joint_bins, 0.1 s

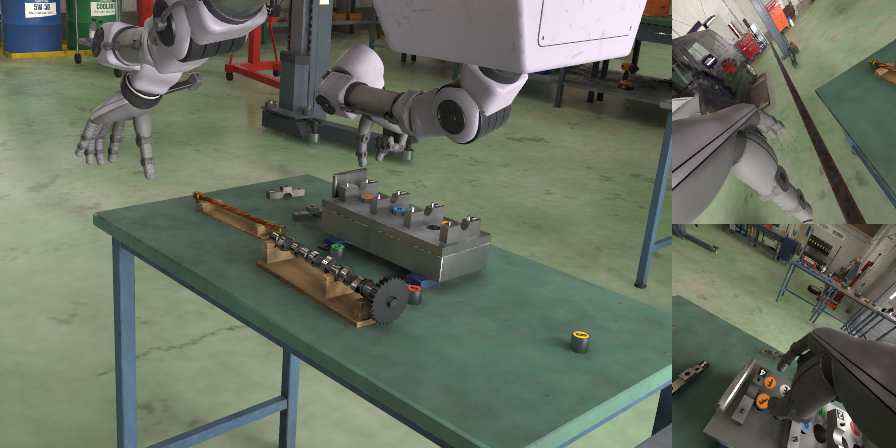R joints 28 16 60 -24 -81 97, 553 -523 176, 17 -2 -98, -14 -99 0, 22, tips 15 20 124, 23 72 126, 5 43 74, -11 41 66, -27 38 59. L joints 59 -18 21 157 46 -156, 706 -47 209, 0 0 -100, -100 0 0, 96, tips 15 12 123, 26 -105 124, 5 -106 125, -16 -106 122, -40 -102 103. Torso joints 620. Base. Camera -437 791 609, 60 -73 -33, -76 -65 6

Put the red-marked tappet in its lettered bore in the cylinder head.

127 128 129 128 127 128 59 128 128 128 128 128 128 128 128 128 128 128 128 128 128 128 122 128 138 129 132 125 255 128 128 128 128 128 128 128 128 128 128 128 128 128 128 128 128 126 129 127
